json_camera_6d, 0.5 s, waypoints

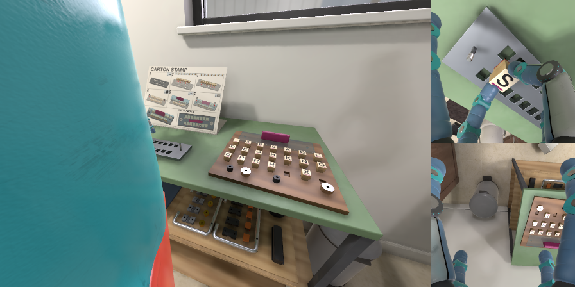R 377 -105 -57, 0 87 50, -50 -43 75, 126, tips 0 -73 123, 72 0 123, 0 72 123, -72 0 123. L -302 -58 549, 1 87 50, 32 -48 82, 18, tips 0 16 123, 76 0 122, 0 -16 123, -76 0 122. Base. Head 60 30. Camera 290, 0 -87 -50
{"right": {"position": [0.377, -0.105, -0.057], "rotation": [-0.865, 0.247, -0.436, -0.501, -0.434, 0.749], "gripper": 0.126, "thumb": [0.000, -0.073, 0.123], "index": [0.072, 0.000, 0.123], "middle": [0.000, 0.072, 0.123], "ring": [-0.072, 0.000, 0.123]}, "left": {"position": [-0.302, -0.058, 0.549], "rotation": [-0.947, -0.153, 0.282, 0.320, -0.475, 0.819], "gripper": 0.018, "thumb": [0.000, 0.016, 0.123], "index": [0.076, 0.000, 0.122], "middle": [0.000, -0.016, 0.123], "ring": [-0.076, 0.000, 0.122]}, "base": [0.000, 0.000, 0.000], "head": [1.046, 0.524]}

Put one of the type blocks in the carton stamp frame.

{"right": {"position": [0.377, -0.105, -0.057], "rotation": [-0.865, 0.246, -0.436, -0.501, -0.434, 0.749], "gripper": 0.126, "thumb": [0.000, -0.073, 0.123], "index": [0.072, 0.000, 0.123], "middle": [0.000, 0.072, 0.123], "ring": [-0.072, 0.000, 0.123]}, "left": {"position": [-0.302, -0.055, 0.551], "rotation": [-0.947, -0.155, 0.281, 0.321, -0.475, 0.819], "gripper": 0.003, "thumb": [0.000, -0.001, 0.114], "index": [0.076, 0.000, 0.122], "middle": [0.000, 0.007, 0.109], "ring": [-0.076, 0.000, 0.122]}, "base": [0.000, 0.000, 0.000], "head": [1.045, 0.524]}
